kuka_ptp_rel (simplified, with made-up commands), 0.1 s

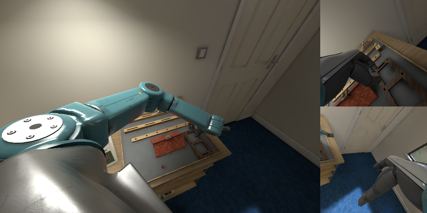R joints 76 52 -58 134 -123 100 -111, 429 -200 308, 0 0 -100, 100 0 0, 96, tips 15 -12 123, 21 106 124, 4 106 125. L joints 78 21 -101 84 47 -94 130, 523 171 78, 0 -1 -100, -52 -85 1, 24, tips 15 -27 124, 21 -66 125, 4 -66 126. Torso joints 374. Base. Head 43 41. Camera 108 57 618, 55 51 -66, 68 -73 0

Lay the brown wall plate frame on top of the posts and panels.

R: PTP_REL {A1 0.08, A2 -0.17, A3 -0.05, A4 -0.01, A5 -0.02, A6 0.15, A7 0.09}
L: PTP_REL {A1 -1.31, A2 -2.14, A3 0.00, A4 -3.49, A5 -0.28, A6 0.37, A7 0.36}
L: GRIP(24.2)
